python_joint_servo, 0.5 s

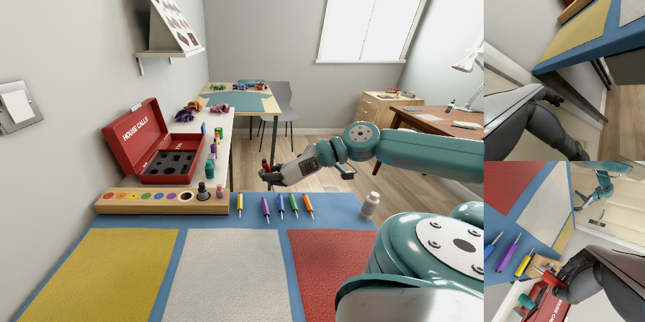R joints 97 126 -91 127 141 -37 -139, 382 -451 1001, 87 -14 -47, 9 99 -12, 14, tips 15 30 125, 21 57 126, 4 59 125. L joints -3 4 -36 144 -24 -99 24, 332 106 794, -3 0 -100, -100 0 3, 96, tips 15 12 123, 21 -106 124, 4 -106 125. Torso joints 236. Base. Head -50 32. Camera 155 -69 1312, 55 -65 -53, -77 -64 0
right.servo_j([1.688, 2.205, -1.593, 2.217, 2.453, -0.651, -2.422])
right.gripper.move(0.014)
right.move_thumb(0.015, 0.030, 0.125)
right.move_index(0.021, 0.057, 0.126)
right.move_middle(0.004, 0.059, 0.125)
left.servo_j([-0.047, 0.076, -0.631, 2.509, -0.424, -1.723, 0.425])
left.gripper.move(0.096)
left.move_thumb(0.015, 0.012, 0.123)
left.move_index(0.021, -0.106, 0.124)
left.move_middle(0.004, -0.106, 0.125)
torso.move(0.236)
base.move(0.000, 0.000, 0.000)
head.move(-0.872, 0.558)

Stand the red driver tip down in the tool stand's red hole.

right.servo_j([1.810, 2.079, -1.881, 2.426, 2.345, -0.013, -2.445])
right.gripper.move(0.000)
right.move_thumb(0.017, 0.046, 0.120)
right.move_index(0.020, 0.047, 0.122)
right.move_middle(0.004, 0.055, 0.123)
left.servo_j([-0.048, 0.077, -0.630, 2.505, -0.422, -1.719, 0.427])
torso.move(0.237)
head.move(-0.869, 0.560)
